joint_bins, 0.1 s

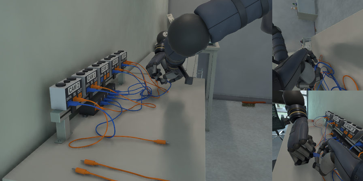R joints 48 45 -73 87 108 -49 -31, 466 -109 88, -38 29 -88, 53 84 5, 4, tips 19 33 106, 18 60 108, 7 44 66, -10 43 58, -22 40 53. L joints 59 24 -98 98 53 -22 -56, 451 -100 88, 61 -36 -71, 55 84 5, 8, tips 18 -30 106, 18 -64 108, 6 -43 74, -10 -40 66, -22 -39 59. Torso joints 815. Base. Camera 276 953 397, 26 -91 -31, -96 -28 1

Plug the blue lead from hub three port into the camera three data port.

128 128 128 128 128 128 128 1 128 128 128 128 128 128 128 128 128 128 128 128 128 128 128 128 127 128 127 128 128 128 12 128 126 127 128 130 127 128 128 127 128 128 127 128 128 128 128 128 128 128
